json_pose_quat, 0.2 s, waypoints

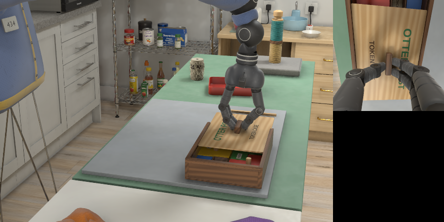R 849 -59 92, -6 -1 -100, -99 13 6, 11, tips 0 -17 177, 15 16 179, -15 17 178. Camera 888 -1516 643, -16 93 -34, 98 17 0
{"arm": {"position": [0.849, -0.059, 0.092], "rotation": [0.028, 0.661, -0.750, -0.016], "gripper": 0.011, "thumb": [0.000, -0.017, 0.177], "index": [0.015, 0.016, 0.179], "middle": [-0.015, 0.017, 0.178]}}

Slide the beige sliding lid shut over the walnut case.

{"arm": {"position": [0.845, -0.103, 0.093], "rotation": [0.030, 0.661, -0.750, -0.016], "gripper": 0.000, "thumb": [0.000, -0.005, 0.172], "index": [0.015, 0.006, 0.175], "middle": [-0.015, 0.009, 0.175]}}
